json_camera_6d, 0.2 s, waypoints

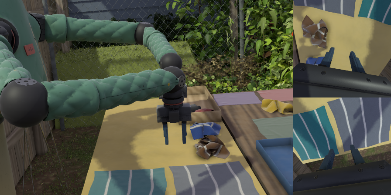R 97 143 1329, 7 96 27, 100 -6 -6, 47. L 110 68 1595, 7 96 28, -100 6 6, 45. Base. Camera 679, -8 -96 -27
{"right": {"position": [0.097, 0.143, 1.329], "rotation": [0.039, -0.276, 0.960, 0.997, -0.061, -0.058], "gripper": 0.047}, "left": {"position": [0.110, 0.068, 1.595], "rotation": [-0.040, 0.279, -0.960, -0.996, 0.060, 0.059], "gripper": 0.045}, "base": [0.000, 0.000, 0.000]}

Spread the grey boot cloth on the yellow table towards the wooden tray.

{"right": {"position": [0.136, 0.168, 1.298], "rotation": [0.047, -0.276, 0.960, 0.996, -0.061, -0.067], "gripper": 0.047}, "left": {"position": [0.142, 0.101, 1.539], "rotation": [-0.049, 0.278, -0.959, -0.996, 0.060, 0.068], "gripper": 0.045}, "base": [0.000, 0.000, 0.000]}
